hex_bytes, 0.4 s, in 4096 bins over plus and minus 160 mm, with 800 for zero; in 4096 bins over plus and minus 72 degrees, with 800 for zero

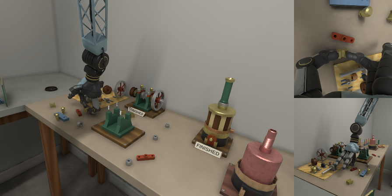R -269 379 761, -24 95 20, -73 -31 61, 18, tips 0 -23 158, 30 114 166, 0 18 160, -30 117 164. Base. Camera 1253, 3 36 93, 100 -9 0

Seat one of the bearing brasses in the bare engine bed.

7CF65E77A800800800FB3800800800800800800800800800800800800800800800
